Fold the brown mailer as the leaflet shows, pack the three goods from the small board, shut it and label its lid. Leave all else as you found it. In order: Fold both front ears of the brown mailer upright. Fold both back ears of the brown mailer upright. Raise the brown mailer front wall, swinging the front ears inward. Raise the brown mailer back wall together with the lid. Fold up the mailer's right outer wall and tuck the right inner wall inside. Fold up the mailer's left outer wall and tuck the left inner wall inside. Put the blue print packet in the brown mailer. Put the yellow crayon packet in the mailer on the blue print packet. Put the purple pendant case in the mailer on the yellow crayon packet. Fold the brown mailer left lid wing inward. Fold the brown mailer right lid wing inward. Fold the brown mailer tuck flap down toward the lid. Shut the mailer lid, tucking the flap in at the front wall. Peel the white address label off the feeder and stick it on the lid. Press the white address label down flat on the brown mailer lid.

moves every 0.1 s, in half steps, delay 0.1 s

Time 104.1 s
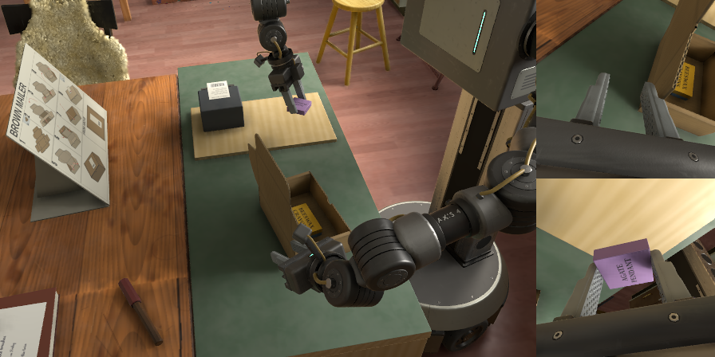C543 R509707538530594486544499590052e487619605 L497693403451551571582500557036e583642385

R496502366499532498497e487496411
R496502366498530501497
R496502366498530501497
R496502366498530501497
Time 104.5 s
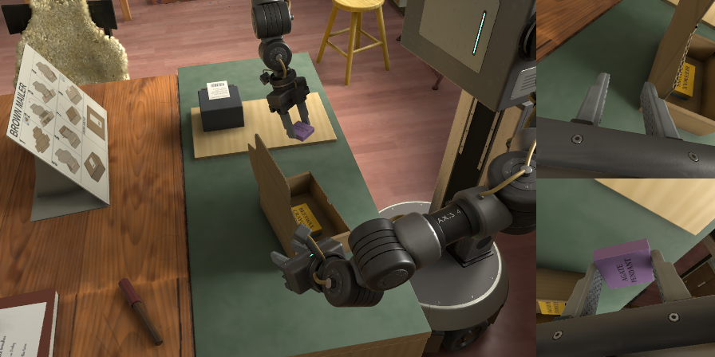C543 R509706510526594479564500577052e483621583 L497693403451551571582500557036e583642385

R497504368500530500497
R496504369500530500497
R495504368500530500497e521494400
R495504368498530501497e531492400
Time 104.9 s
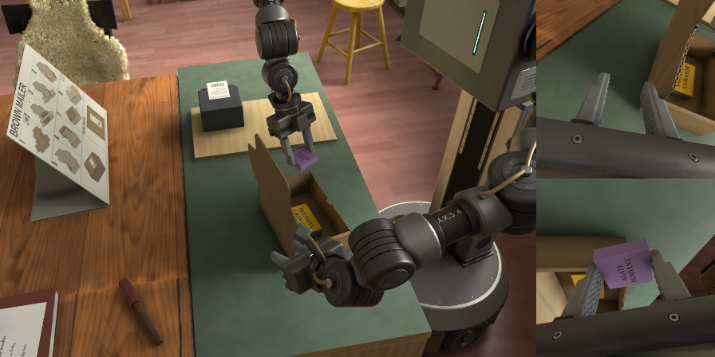C543 R509706482521594473579499561052e485624560 L497693403451551571582500557036e583642385

R495504372500528503497
R495506382500526503497
R495506402500522500497
R494504425500518500497
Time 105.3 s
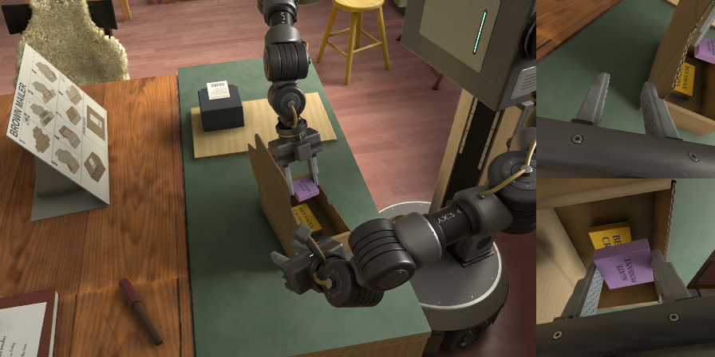C543 R509706456515594470590500544052e494626537 L497693403451551571582500557036e583642385

R495504459498510501497
R495504486498504501497
R493504498500500500497
R493504498500500500497
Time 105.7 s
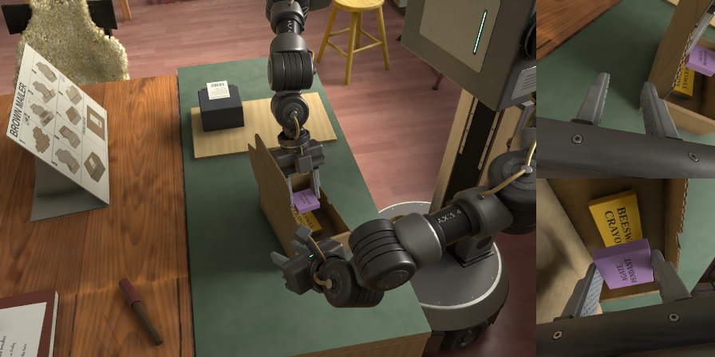C543 R509706449513594468592500538052e499627528 L497693403451551571582500557036e583642385

R496504495500500500497
R498508497500500500497
R498530497500500500497
R496552498500500500497
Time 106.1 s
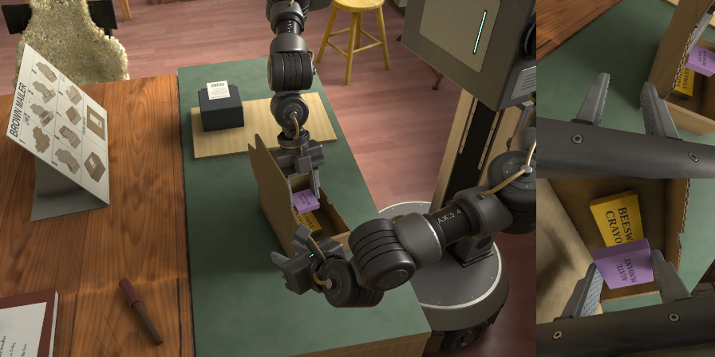C543 R509707449513594468592500538052e499627528 L497693403451551571582500557036e583642385

R496556498
R498548497
R498538497
R498528497500500500514
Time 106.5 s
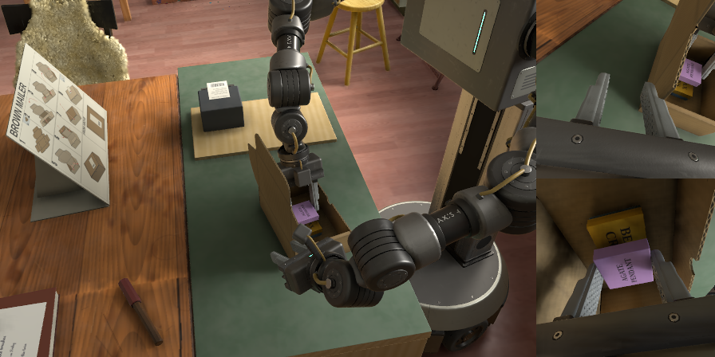C543 R509717449513594468592500538052e500634528 L497693403451551571582500557036e583642385

R496518498
hold
hold
hold
